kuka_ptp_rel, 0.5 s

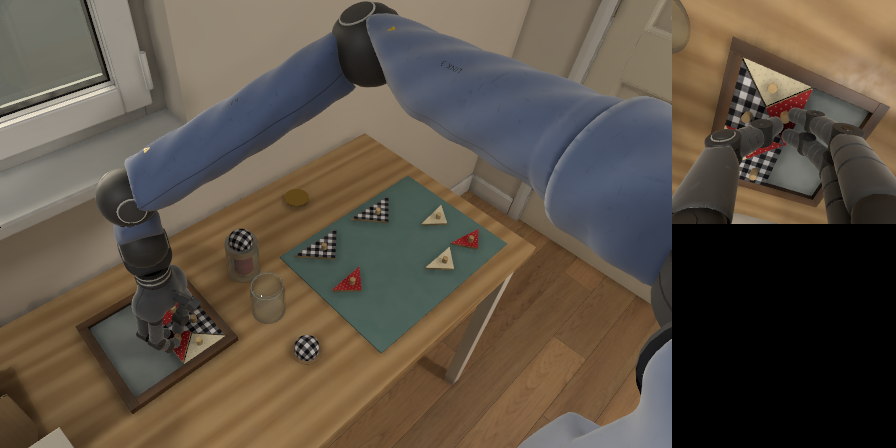R joints 80 37 -109 92 -66 -9 55, 757 -233 807, 0 0 -100, 0 100 0, 2, tips 0 -13 177, 15 15 178, -15 8 177. Torso joints 830. Camera 266 100 1691, 29 -63 -72, -88 -47 6

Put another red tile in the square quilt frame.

PTP_REL {A1 -0.61, A2 -0.05, A3 -0.08, A4 -0.33, A5 0.49, A6 -0.36, A7 -0.31}
GRIP(0.0)
